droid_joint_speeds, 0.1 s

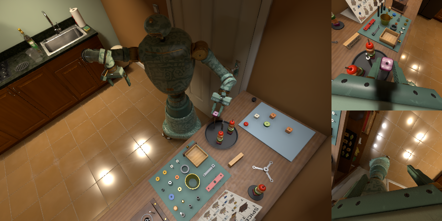R joints 135 53 -96 112 -106 133 -166, 365 -240 1280, 0 0 -100, 0 -100 0, 110. L joints 6 38 24 131 97 -112 29, 426 351 1070, 63 -30 -71, -43 -90 0, 32. Torso joints 384. Base. Camera 1042 301 1980, -55 -24 -80, -16 97 -19

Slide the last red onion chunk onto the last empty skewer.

[0.00, 0.00, 0.00, 0.00, 0.00, 0.00, 0.00, 0.00, -0.16, -0.24, 0.03, -0.05, -0.22, 0.11, -0.31, 0.73, 0.000, 0.000, 0.000, 0.00]
